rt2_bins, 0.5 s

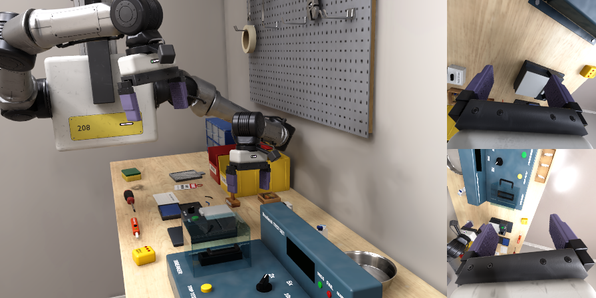R 597 96 427, 5 12 -99, 42 -90 -9, 94. L 310 363 149, 13 -8 -99, 23 -97 11, 94. Base. Camera 1431 -1 537, -94 25 -23, 27 96 -5

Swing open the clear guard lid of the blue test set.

0 128 128 128 128 128 128 0 128 128 128 128 128 128 0 142 128 143
